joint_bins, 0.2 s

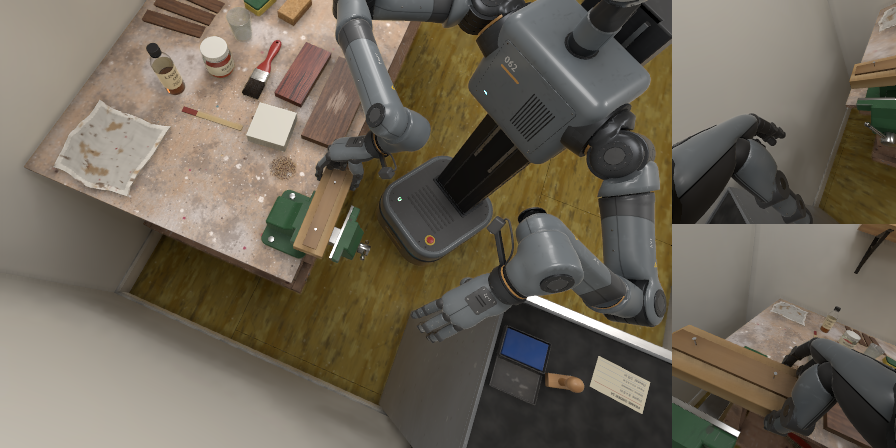R joints 77 54 -60 110 -128 105 -56, 555 -94 1051, 27 17 -95, 56 -83 1, 42, tips 16 8 124, 27 86 125, 6 45 64, -14 43 56. L joints 37 66 -11 126 61 -97 47, 547 262 1142, 0 0 -100, -100 0 0, 96, tips 17 13 122, 29 -106 123, 6 -107 125, -18 -107 121. Torso joints 657. Camera 774 171 1853, -19 -21 -96, -83 55 4

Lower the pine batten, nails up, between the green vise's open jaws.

138 125 119 129 135 128 137 70 128 128 128 128 128 128 128 128 128 128 128 128 132 128 128 126 130 126 128 255 128 128 128 128 128 128 128 128 128 128 128 128 123
